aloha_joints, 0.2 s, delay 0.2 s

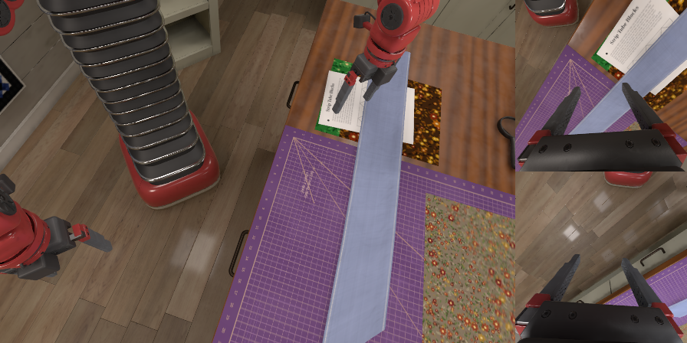R joints 39 36 -22 4 14 -40 11, 682 -206 329, 0 0 -100, 0 100 0, 80. L joints 71 37 -27 4 18 -39 -10, 602 428 329, 0 0 -100, 0 100 0, 80. Torso joints 669. Camera 867 -2 848, -35 25 -90, 46 89 7
[1.238, 0.638, -0.469, 0.076, 0.314, -0.687, -0.176, 1.00, 0.681, 0.627, -0.388, 0.073, 0.246, -0.691, 0.192, 1.00, 0.669]

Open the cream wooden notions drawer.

[1.228, 0.640, -0.463, 0.075, 0.318, -0.688, -0.178, 1.00, 0.675, 0.630, -0.384, 0.070, 0.251, -0.690, 0.189, 1.00, 0.627]
